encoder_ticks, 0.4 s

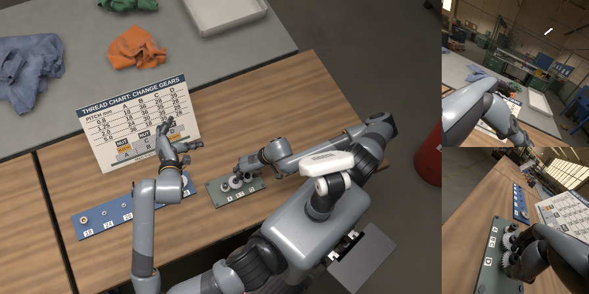R joints 8 64 -57 134 21 -46 27, 376 -108 927, -1 -1 -100, 68 73 -2, 30, tips 17 23 124, 26 70 124, 6 70 125, -13 40 66. L joints 23 61 5 127 -102 58 -103, 485 84 1363, 15 -88 -45, -99 -15 -5, 96, tips 17 13 122, 29 -106 123, 6 -107 125, -18 -107 121. Torso joints 797. Base. Camera -66 464 2581, 32 -31 -89, -69 -73 0
2134,2773,1398,3569,2284,1527,2360,30,17,23,124,26,70,124,6,70,125,-13,40,66,2312,2743,2103,3494,883,2705,874,96,17,13,122,29,-106,123,6,-107,125,-18,-107,121,797,0,0,2048

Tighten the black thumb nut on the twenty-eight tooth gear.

2468,2862,1233,3508,2924,1614,1684,30,17,24,124,25,69,124,6,70,125,-13,40,66,2311,2743,2105,3494,885,2705,872,96,17,13,122,29,-106,124,6,-107,125,-18,-107,121,797,0,0,2048
